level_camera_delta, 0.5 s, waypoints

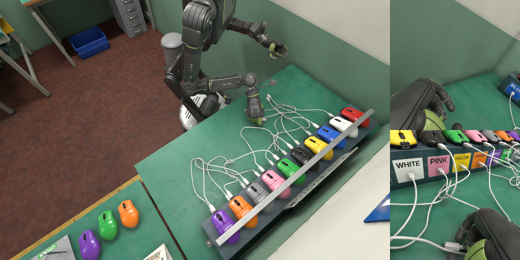R 306 855 520, 48 87 -12, -25 1 -97, 11, tips 18 28 107, 18 65 108, 6 43 74, -10 40 67, -21 39 59. L 434 765 856, 16 48 -87, -98 0 -18, 9, tips 18 -29 106, 17 -64 108, 6 -43 74, -10 -41 66, -22 -39 59. Base. Camera 855, -5 87 48, 100 5 0

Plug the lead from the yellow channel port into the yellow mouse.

R500492500500500500499t500500500i500500500m500500500r499500498l500500500 L500500500500500500499t499500500i500500500m500500500r500500500l500500500 B500500500
